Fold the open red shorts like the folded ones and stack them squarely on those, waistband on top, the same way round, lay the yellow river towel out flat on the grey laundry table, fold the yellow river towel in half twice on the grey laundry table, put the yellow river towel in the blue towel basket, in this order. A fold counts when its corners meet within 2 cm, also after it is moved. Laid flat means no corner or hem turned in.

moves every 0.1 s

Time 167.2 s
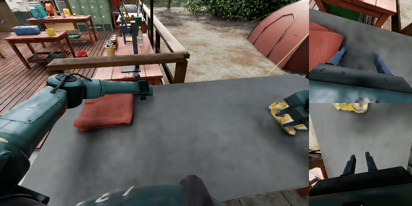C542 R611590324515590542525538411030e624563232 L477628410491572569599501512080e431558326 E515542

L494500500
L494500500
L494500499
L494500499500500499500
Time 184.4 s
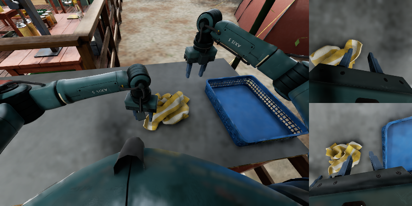C551 R540593366500600500599500513050e587555310 L484617324500600500401500517046e413562300 E492550

L501506499
L500506499
L500506500
L500506500
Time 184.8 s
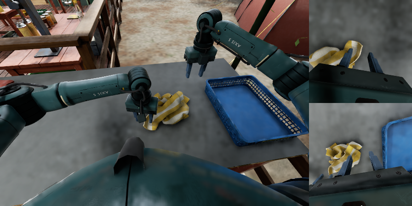C551 R540593366500600500599500513050e587555310 L484619324500600500401500517046e413563300 E492550

L500506500
L500505500500499500500
L500505500
L500506500
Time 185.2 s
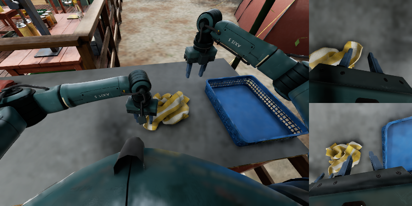C551 R540593366500600500599500513050e587555310 L484622324500600500401500516046e413564299 E492550

L500506500
L500506499
L501506499
L500506500
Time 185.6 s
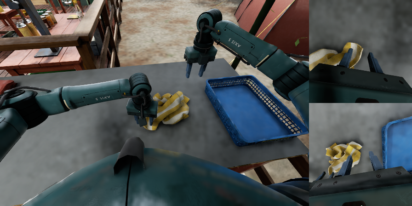C551 R540593366500600500599500513050e587555310 L484625323500600500401500516046e413565299 E492550

L500506500
L500506500
L500506500
L500505500
